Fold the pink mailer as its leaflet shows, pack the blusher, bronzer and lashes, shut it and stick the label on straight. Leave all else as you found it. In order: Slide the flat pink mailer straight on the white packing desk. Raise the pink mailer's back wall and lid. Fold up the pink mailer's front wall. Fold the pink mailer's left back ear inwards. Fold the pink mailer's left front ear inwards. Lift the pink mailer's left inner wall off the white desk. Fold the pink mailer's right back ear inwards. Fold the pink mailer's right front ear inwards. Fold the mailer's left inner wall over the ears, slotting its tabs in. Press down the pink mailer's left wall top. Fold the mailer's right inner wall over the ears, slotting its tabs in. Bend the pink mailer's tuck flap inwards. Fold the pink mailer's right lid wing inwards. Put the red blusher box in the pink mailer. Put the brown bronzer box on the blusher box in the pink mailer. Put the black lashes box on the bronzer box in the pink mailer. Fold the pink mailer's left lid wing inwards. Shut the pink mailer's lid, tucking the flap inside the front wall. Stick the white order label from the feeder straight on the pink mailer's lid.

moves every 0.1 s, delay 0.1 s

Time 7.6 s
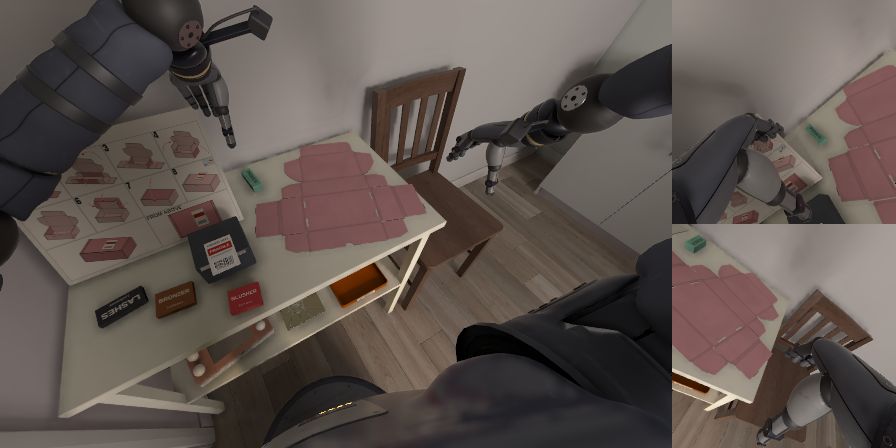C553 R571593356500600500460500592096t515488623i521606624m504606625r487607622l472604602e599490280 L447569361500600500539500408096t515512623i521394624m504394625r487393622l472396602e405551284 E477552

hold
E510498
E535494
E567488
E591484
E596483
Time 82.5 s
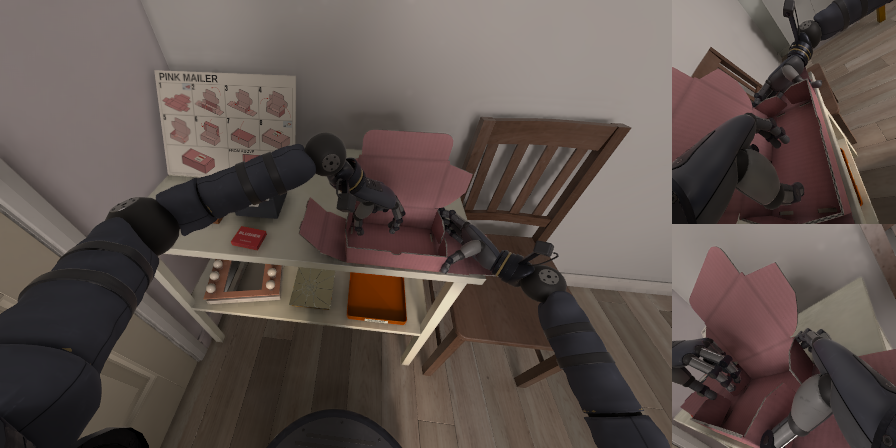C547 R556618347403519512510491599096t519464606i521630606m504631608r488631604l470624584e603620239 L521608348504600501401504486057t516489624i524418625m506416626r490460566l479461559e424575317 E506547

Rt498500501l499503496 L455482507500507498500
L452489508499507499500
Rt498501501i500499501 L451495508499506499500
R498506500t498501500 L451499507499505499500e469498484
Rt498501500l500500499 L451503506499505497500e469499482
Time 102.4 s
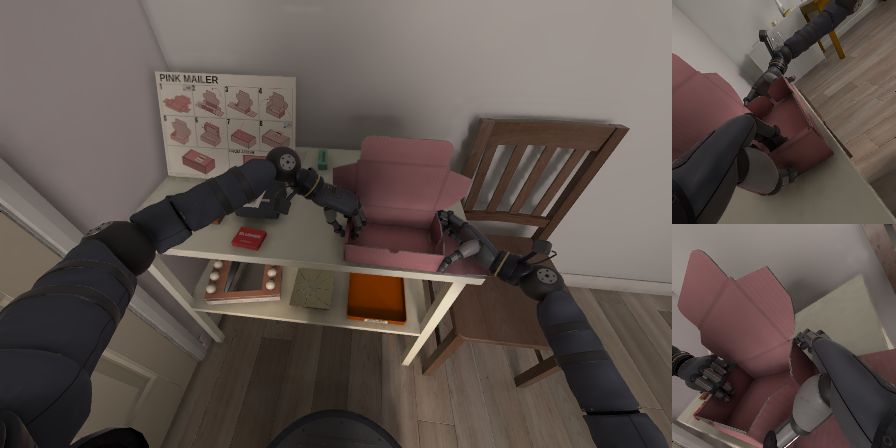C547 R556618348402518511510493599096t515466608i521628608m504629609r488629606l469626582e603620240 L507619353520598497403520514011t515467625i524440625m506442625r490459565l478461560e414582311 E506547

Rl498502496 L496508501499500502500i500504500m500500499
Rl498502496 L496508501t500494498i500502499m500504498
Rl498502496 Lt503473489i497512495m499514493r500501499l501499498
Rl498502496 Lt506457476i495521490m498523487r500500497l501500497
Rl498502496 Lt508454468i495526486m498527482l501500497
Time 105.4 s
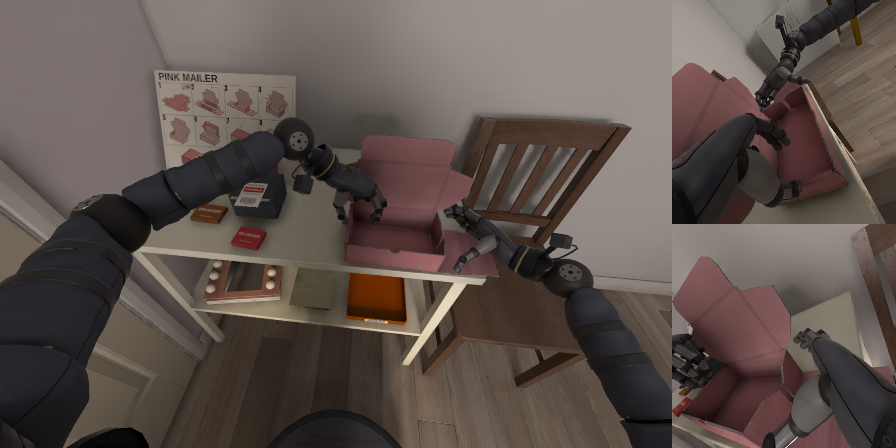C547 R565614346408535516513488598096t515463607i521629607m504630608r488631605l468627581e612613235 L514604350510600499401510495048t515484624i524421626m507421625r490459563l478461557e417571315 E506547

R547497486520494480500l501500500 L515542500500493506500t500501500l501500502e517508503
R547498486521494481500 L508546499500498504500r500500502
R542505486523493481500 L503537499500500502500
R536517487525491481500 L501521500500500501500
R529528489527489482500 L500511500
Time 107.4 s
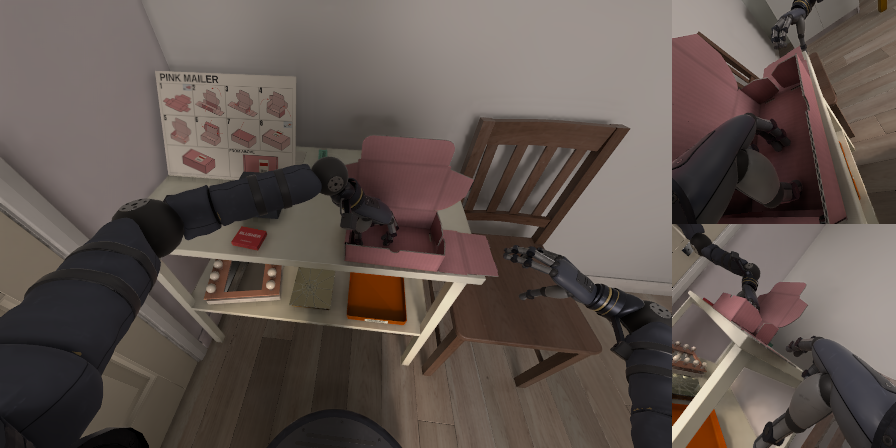C547 R607636333438562548451421538096t516482621i523612621m506613622r488548590l476557598e607617241 L522624351500600500401500483048t515485624i524422625m506422625r490459566l479461559e426576317 E506547

Rr501499496 Li500491501m500493502
Rr501500498l501500498
Rr500500498l501500498 Lm500493502
Rr500500498 Lt500502500i500491501
Rr500500498l500500498 Lm500492502
Rr500500498 Li500490501
Rr500500498l500500499
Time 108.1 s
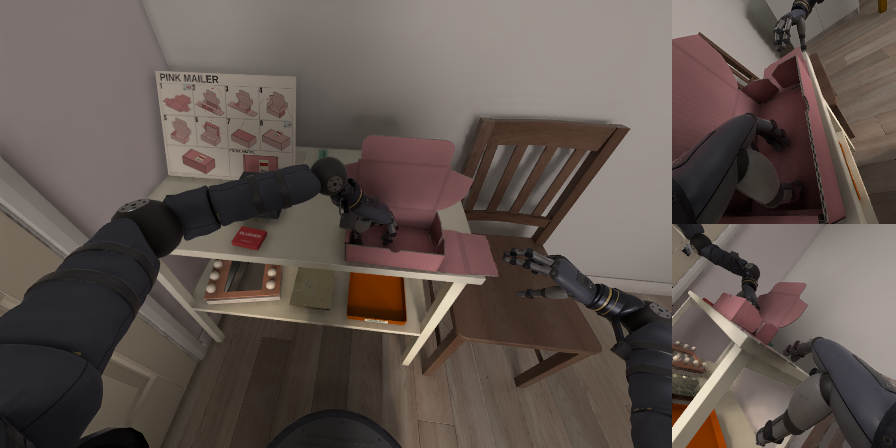C547 R607636333438562548451421538096t516488623i524606624m506607625r490540567l479538561e607617241 L522624351501600500401501483049t515485624i523422626m506421625r490459566l479461559e426577317 E506547

Rl500501499
Lm500492502
Li500489500
Lt501502501
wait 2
Li501494500
Lm501492502
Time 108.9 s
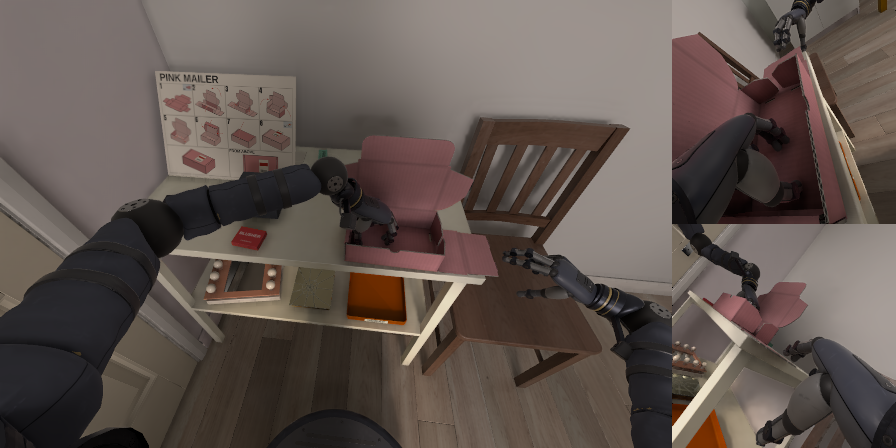C547 R607636333438562548451421538096t516488623i524606624m506607625r490540566l479539560e607617241 L522624351500600500401500483052t515485625i524417626m506421625r490459566l479461559e426576317 E506547

Lt500502500i501495500
Li501496500
hold
Li500497500m500491502
hold
Li500498500
Li500499501
Lm499491503
Lt499502499i500500501
Lt499501499
Lt500495499i500502499m500499500
Lt500499500m500498500
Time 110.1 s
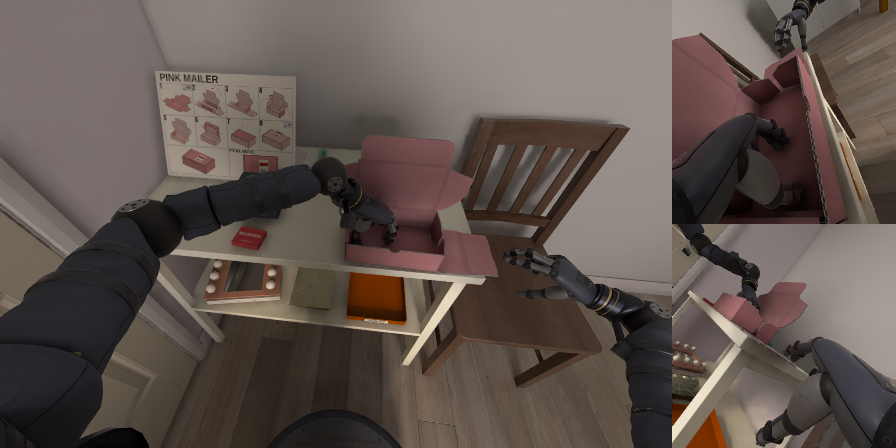C547 R607636333438562548451421538096t516488623i524606624m506607625r490540566l479539560e607617241 L522624351501600500401501483053t515487624i524419626m506421625r490459566l479461559e426577317 E506547

hold
Lt500499501i500502500
Li500502501
Lm500496502
Li500503501
Lt500498500
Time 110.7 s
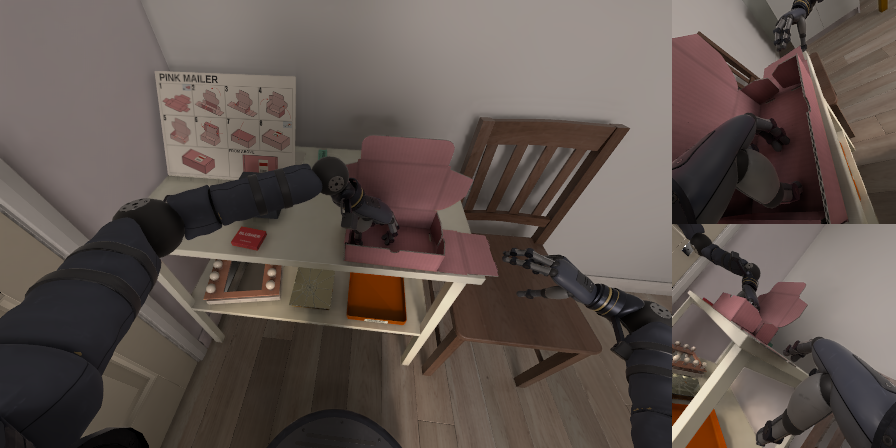C547 R607636333438562548452421538096t516488623i524606624m506607625r490540566l479539560e607617241 L522624351500600500401500483051t515487625i524420625m506422625r490459566l479461559e426576317 E506547

hold
Li500503500
Lm500495501
Lt501497500i500504500
hold
R498505502t499512501i500490501m500493500
R493515504502500503500t499518501i500483501m500487500
R486521506503500505500t500516501i500485501m500487500 Li500505500m501495502
R480515507503500504500t500514500i500487500m501487500
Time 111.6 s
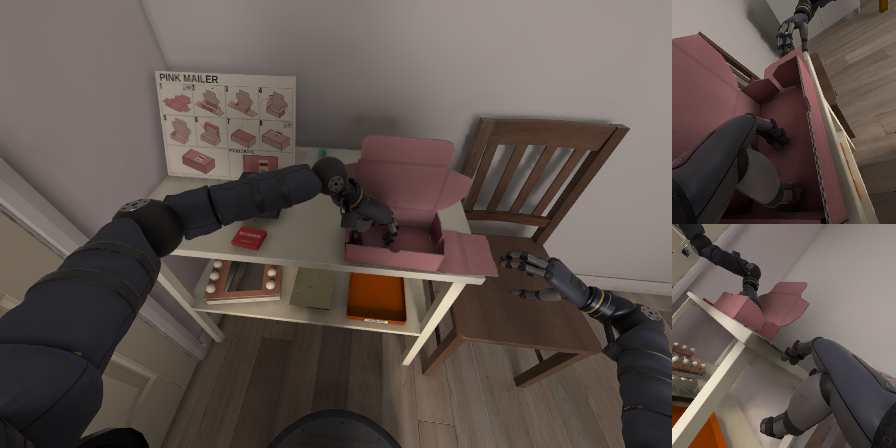C547 R605640334436559549454419537078t515502624i524592625m506597625r490540566l479539560e606618242 L522624351500600500401500483051t515487625i524419625m506421625r490459566l479461559e426576317 E506547

R479504506503500503500t500513500i500487500m501488500e490508496 Lt501496500m501494502
R485491504t500505500i500494500m500488500e496504493
R493480503t500503500i500495500m500494500 Li499506500m500494502
R496473504499498499500t500503500m500495500
R494469505498495498500t500507500i499496500l500500499
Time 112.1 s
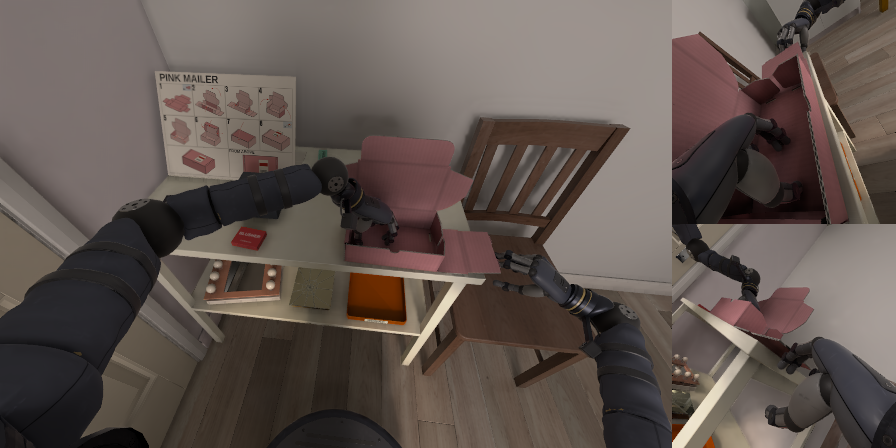C547 R597636336434555551457416534051t515514624i524578625m506581625r490540566l479539560e601621241 L522624351500600500401500483051t515486625i524420626m506421625r490459566l479461559e426576317 E506547

R490466507497493497500t502525495i499487498m499487497r500500497l500500497 Lt500496499
R484465508496491495500t500500501i500501500m500499500r500500499l501500500 Li499507499m500493501
R476465509495489493500t500493501r500500501l500500501 Lt500496499
R471467509496487493500i501508501m501507502l500500501 Lm500492502
R469472510497485494500m500505501 Lt500498500
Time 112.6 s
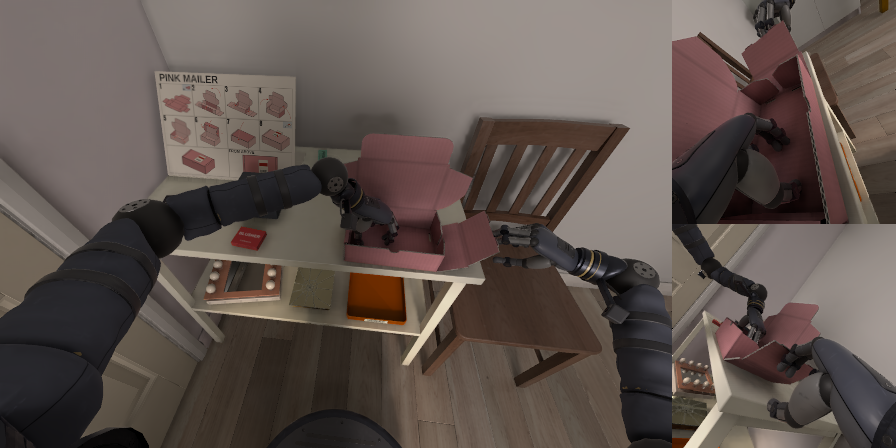C547 R589618338432563538445422531039t515521624i524575625m506575625r490540565l479539559e607616245 L522624351501600500401501483049t515485624i524420625m506422625r490459566l479461559e426577317 E506547

R468476511498484496500
R468480512499484497500m500503501
R468485512499485498500e495488532 Li500506500m501492502
R467492511499488499500 Lt500499501
R468498510499491500500m500501500
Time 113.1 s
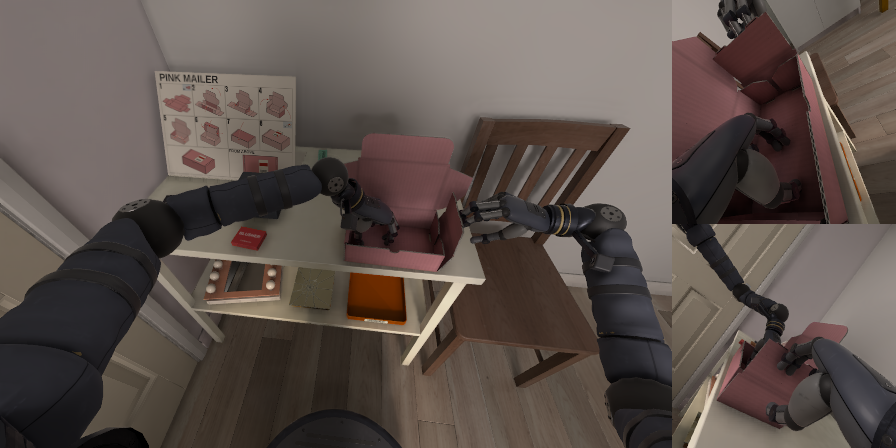C547 R572605342430570515432428515047t515517624i524578625m506579626r490540566l478539560e607609262 L522625351501600500401501483048t515484624i524421625m506421625r490459566l479461559e426577317 E506547

R471505507500495498500 Lt500500501
R477511506500499495500m500500499 L497514499m500492502
R483513504498500490500m500501500
R488513504497500486500i499500500 Lt500501500i500505500
R492511504498501483500
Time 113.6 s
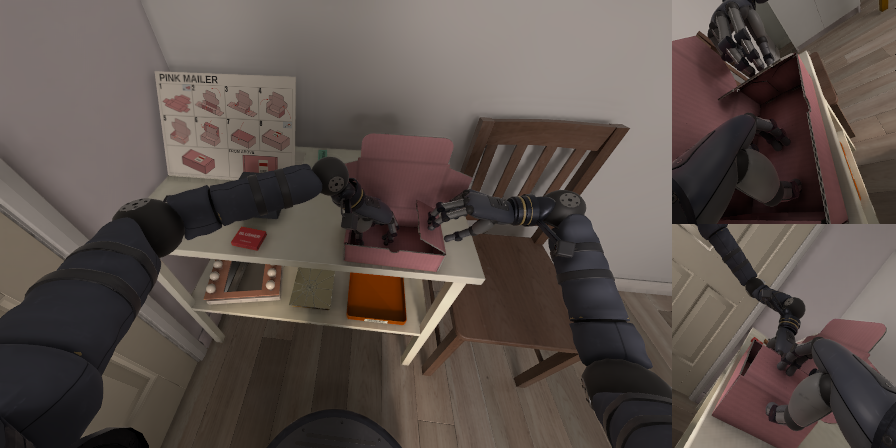C547 R558608345435576508425434511046t515516624i524577625m506577625r490540566l478539560e602609268 L522624351500600500402500483048t515484625i524422625m506421625r490459566l479461559e426576317 E506547

R494510504498501481500 Lt500502500i500504500
R494508504497500479500m500501501
R495508503496500479500i501500500 Lt500503500m501492502
R497505502498500488500 Lm501492503
R499503502499500496500m500499501 Li499504501
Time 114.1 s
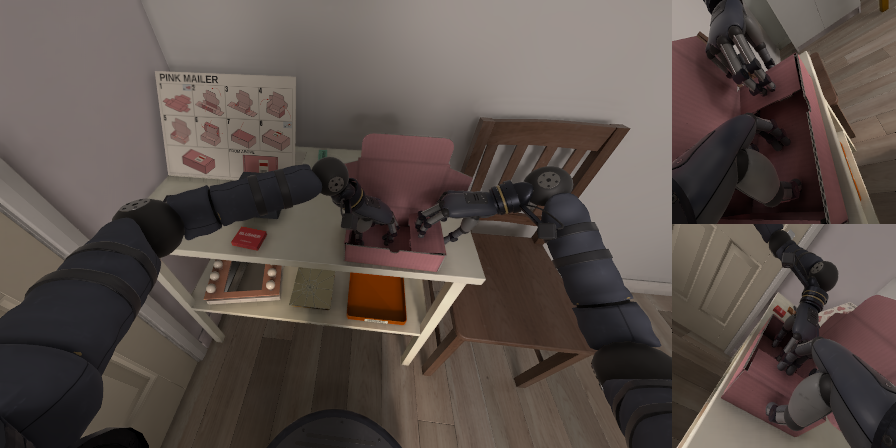C547 R555613346469595504406468514047t515516624i524577625m506579626r490540566l478539560e605603272 L523624351500600500402500483048t515484624i524422625m506421625r490459566l479461559e426576317 E506547

Rm500499500 Li499503501m500492503
Lt499503500
R500502502500500499500t500505500i500495500 Lt500501500
R499504502499499495500 Lt500499500i500503500
R498506502498499491500t499500500i500495500 Li500502499
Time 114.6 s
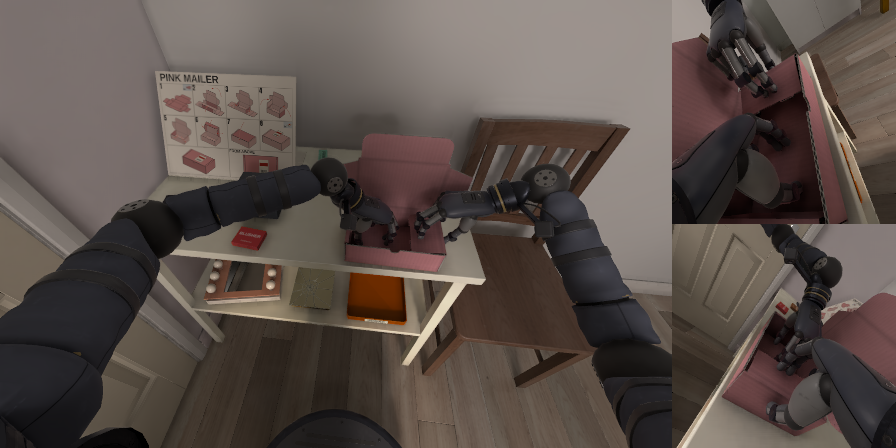C547 R555614346471596504405471513044t515518624i524575625m506578626r490540566l478539560e605603273 L522624351501600500402501483051t515487624i523422626m506421626r490459566l479461559e426577317 E506547

R498506502498500491500t500506499i499497499m500496499r500500499
R499506502499500492500t500507499l500500499 Lm501492502
R500506502499500492500t501508499i499498500m500496499r500500498 Li500499500
R500507502498500491500l501500498 Li500498500
R499507502498500491500i500497500m500497500 Li500497500
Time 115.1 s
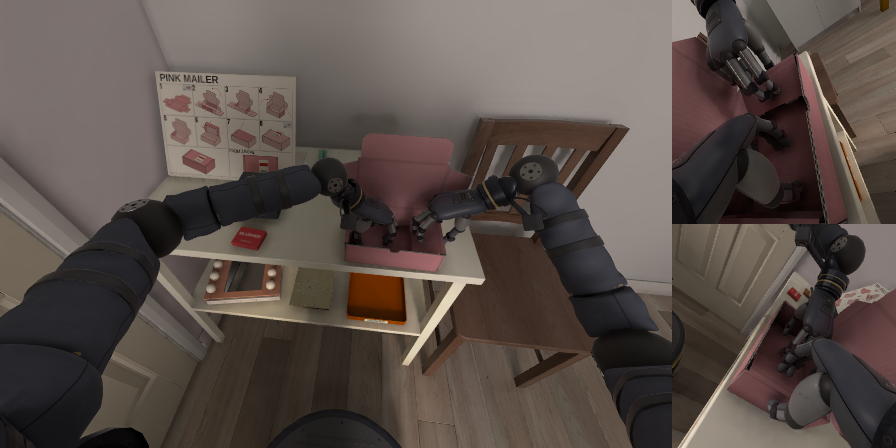C547 R555616346488599501402488514038t515521624i523573625m506575625r490540565l478539559e605600276 L522624351500600501401501483049t515486624i523424625m506420625r490459566l479461559e426577317 E506547

R499507502499500492500i500497500m500497500 Li500496500
R500507502499500493500t500506500i500497500r500501499
R500507502499500494500
R500507502499500495500t500506499i500498500m500498500
R501506502499500495500t500508499i500497500m500496500 Lm500494502
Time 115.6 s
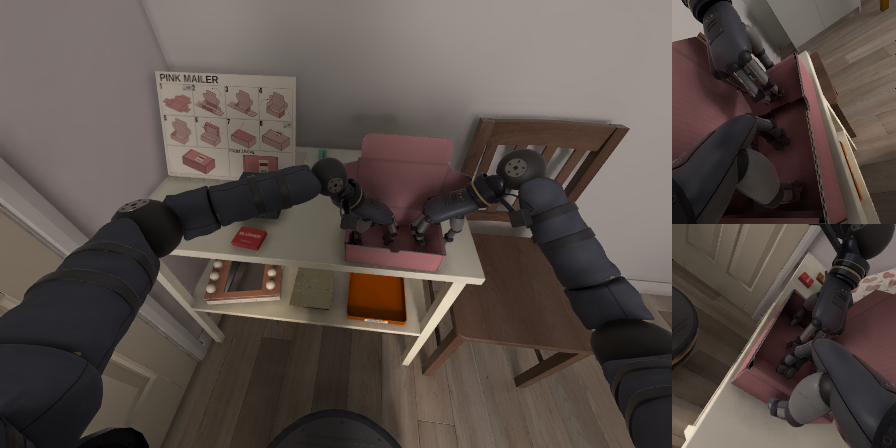C547 R556618346502600500401502514033t515523624i523570625m506572625r490541563l479539557e605598279 L522624351500600501401500483051t515486624i523421625m506420625r490459566l479461559e426577317 E506547

R501505502499500495500t500509498i500496499m500496499
R501505502499500496500t500509498i500495499m500496499
Rt501510498i500495499m500496499r500500499l500500499 Li501499501
R501504501t500511497i499495499
Rt500512497i499495499m500497499
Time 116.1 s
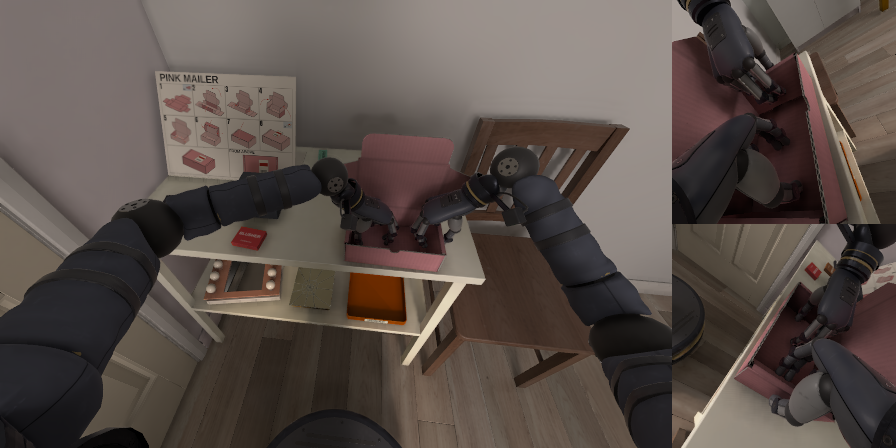C547 R556619346508600499401508514025t515527624i524567625m506568624r490541563l479539557e604597280 L522624351500600501401500483051t515486624i523421625m506420625r490459566l479461559e426576317 E506547

R501503501499499500500t501512497i499494499m500496499 Lm500495502
R501502502t501513497l500501499
R501502502t501513497i499493499m500496499r500500499
Rt501514496i499493498m500496499 Lt499500500i501498500
R501502501t501515496i499491498m499494499
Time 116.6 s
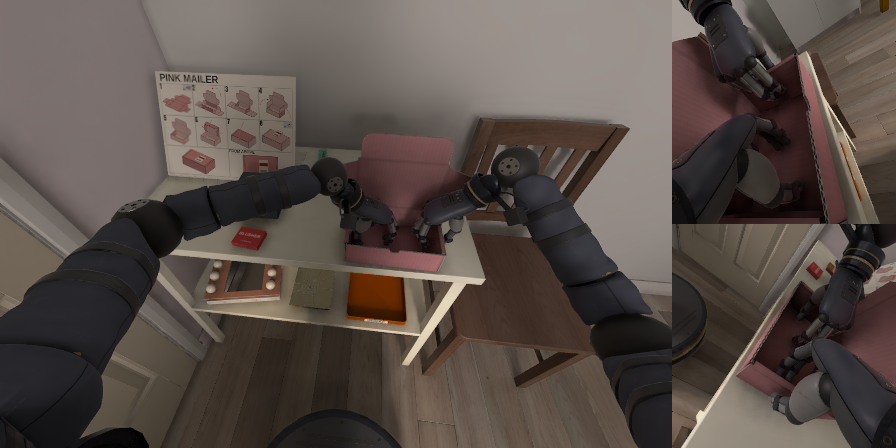C547 R557619346509600498401509513019t515531623i523565625m506565624r490541562l479540556e605596280 L522624351501600500402501483051t515486624i524421626m506420625r490459566l479461559e426577317 E506547

Rt501516495m499493498
R502503502t502517495i499490497
R503503502500500501500t502519494i499489497m500491497 Lt499499501m500496503
Rt502520494i499488497r499501499
R503502502500500502500t502521493i499487496m500490496l500500499
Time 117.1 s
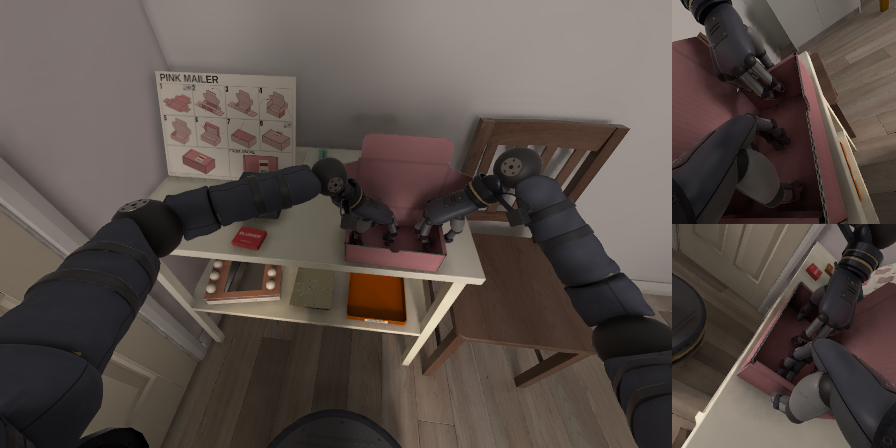C547 R558619346508600498401508513017t515533623i523564625m506564624r490541561l479540556e605596280 L522624351500600500401500483051t515486625i524420625m506420625r490459566l479461559e426577317 E506547

R503502501500500503500 Li500501500
R504502501500500503500t502522492i498485495m499488495r500500499 Lt499499500i499501500
R504502501500500504500t502523491m499487495 Lt499499499
R504502501500500505500t503523491i497484495 Lm501496502
R505501501501500506500t503524490i497483494m499486494 Li500501500
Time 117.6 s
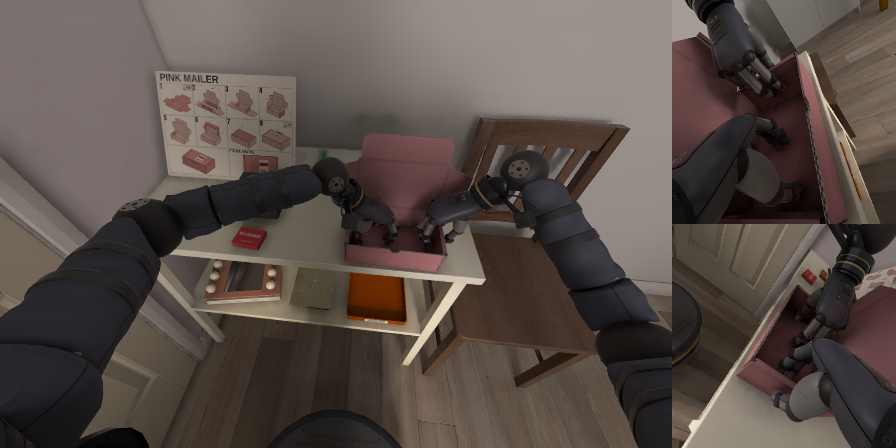C547 R558618346501600499401501513015t515534623i524564625m506564625r490541560l478540555e606597278 L523624351500600501401500483051t515486625i524420626m506420625r490459566l479461559e426576317 E506547

R505501501501500508500
R504501502501501507500t503524490i498481493m500485493l501500499
R502500502500501504500t503525489i498481492m500485493r500501499
R501500502500500502500
Rt504526488i497486494m499489495
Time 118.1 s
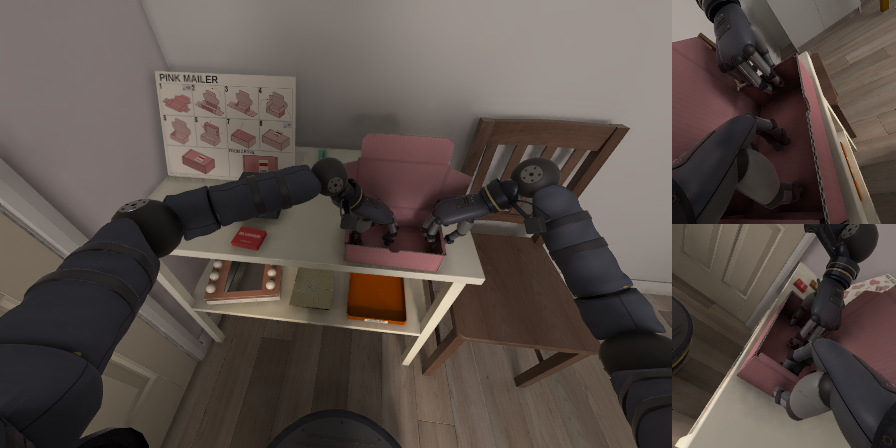C547 R559619346492600501401492514004t515539622i524557624m506558623r490542560l479540554e607599275 L522624351501600501401501483051t515486624i524420625m506421625r490459566l479461559e426577317 E506547

Rt504527487i497485494m500488495r500500499
Rt504528486m500487494
Rt504529485i497483493m499486493l500501499 Li499501500
R500501501500500504500t504530485i497482493m498484493r500501499
R501501501501500509500t503527487i497484493m499486493r500501498l500501499
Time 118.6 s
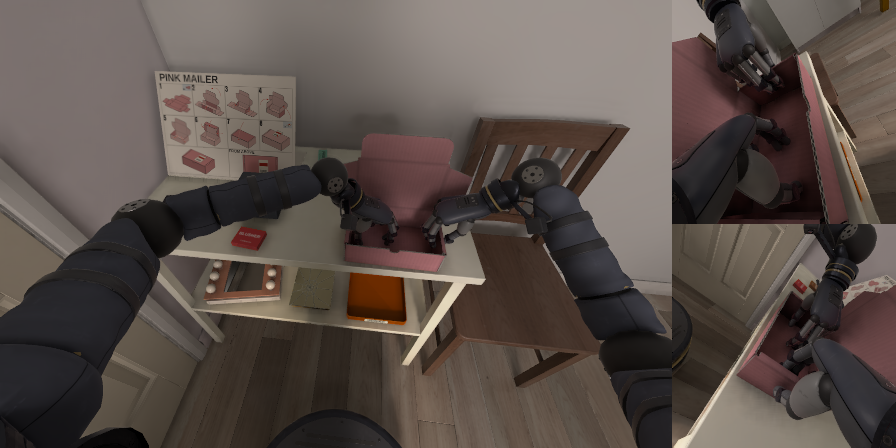C547 R559618345490600501401490514004t515539622i523557624m506558623r490542559l479541553e607599275 L522624351501600501401501483051t515486624i524420625m506421625r490459566l479461559e426577317 E506547

R502502502502500513500t503522491i498487495m500490495r500501498l500501498 Lt500498500
R503503501502500514500t502518493i497490496m500492496
R502506501501500509500t502515495m499493496r500500499
R501512501499500502500t501512496i498490496m500493496
R501516502499500498500t501510497i499490496
